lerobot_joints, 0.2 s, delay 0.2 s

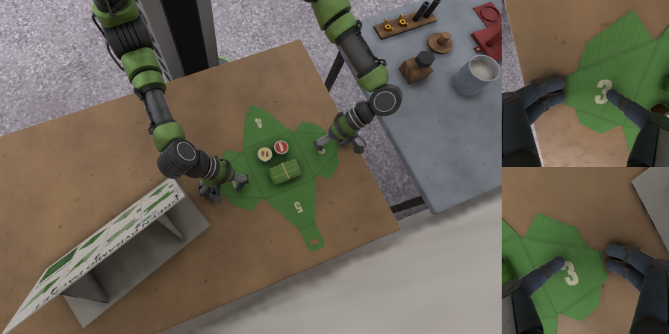R joints 14 2 88 45 -71 91, 544 -255 773, 24 0 -97, -46 -88 -11, 57, tips 0 -38 136, 12 37 137, -12 36 136. L joints -4 34 42 45 -88 72, 620 91 770, -2 -11 -99, -26 -96 11, 57, tips 0 38 136, 12 -36 137, -12 -36 137. Torso joints 653. Base. Camera 733 -329 1655, -22 19 -96, 61 79 2
{"right_j1.pos": 14.3, "right_j2.pos": 1.5, "right_j3.pos": 88.3, "right_j4.pos": 44.8, "right_j5.pos": -71.1, "right_j6.pos": 91.4, "right_grip.pos": 45, "right_thumb_x.pos": 0.0, "right_thumb_y.pos": -37.8, "right_thumb_z.pos": 135.9, "right_index_x.pos": 11.5, "right_index_y.pos": 37.0, "right_index_z.pos": 137.5, "right_middle_x.pos": -11.5, "right_middle_y.pos": 36.4, "right_middle_z.pos": 136.0, "left_j1.pos": -3.8, "left_j2.pos": 34.1, "left_j3.pos": 41.7, "left_j4.pos": 45.3, "left_j5.pos": -88.0, "left_j6.pos": 71.6, "left_grip.pos": 46, "left_thumb_x.pos": 0.0, "left_thumb_y.pos": 38.2, "left_thumb_z.pos": 136.4, "left_index_x.pos": 11.5, "left_index_y.pos": -36.5, "left_index_z.pos": 136.8, "left_middle_x.pos": -11.5, "left_middle_y.pos": -36.2, "left_middle_z.pos": 136.7, "t1.pos": 652.6, "forward.pos": 0.0, "left.pos": 0.0, "turn_left.pos": 0.0}

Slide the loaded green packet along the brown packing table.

{"right_j1.pos": 13.1, "right_j2.pos": 1.4, "right_j3.pos": 88.5, "right_j4.pos": 44.9, "right_j5.pos": -70.3, "right_j6.pos": 92.3, "right_grip.pos": 46, "right_thumb_x.pos": 0.0, "right_thumb_y.pos": -37.9, "right_thumb_z.pos": 135.9, "right_index_x.pos": 11.5, "right_index_y.pos": 37.1, "right_index_z.pos": 137.4, "right_middle_x.pos": -11.5, "right_middle_y.pos": 37.6, "right_middle_z.pos": 139.1, "left_j1.pos": -4.5, "left_j2.pos": 33.5, "left_j3.pos": 42.9, "left_j4.pos": 45.8, "left_j5.pos": -88.1, "left_j6.pos": 72.5, "left_grip.pos": 46, "left_thumb_x.pos": 0.0, "left_thumb_y.pos": 38.6, "left_thumb_z.pos": 135.6, "left_index_x.pos": 11.5, "left_index_y.pos": -37.5, "left_index_z.pos": 137.8, "left_middle_x.pos": -11.5, "left_middle_y.pos": -38.2, "left_middle_z.pos": 137.6, "t1.pos": 652.1, "forward.pos": 0.2, "left.pos": 0.0, "turn_left.pos": 0.0}
